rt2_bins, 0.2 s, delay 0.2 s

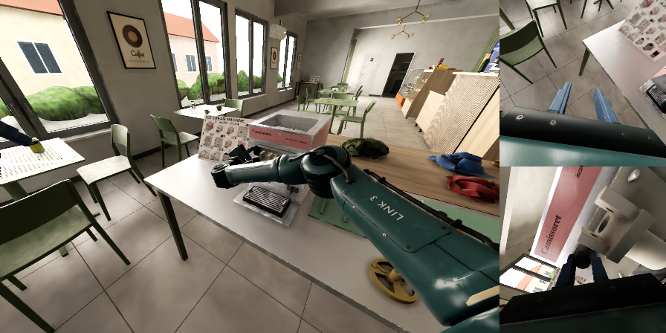R 706 -172 245, 71 -70 -1, -47 -47 -74, 26. L 511 380 412, 64 0 -77, 0 -100 0, 43. Base. Camera 118 -19 530, 85 -18 -50, -20 -98 0

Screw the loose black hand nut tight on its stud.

0 128 128 128 97 158 125 160 128 128 128 128 128 128 155 128 128 128
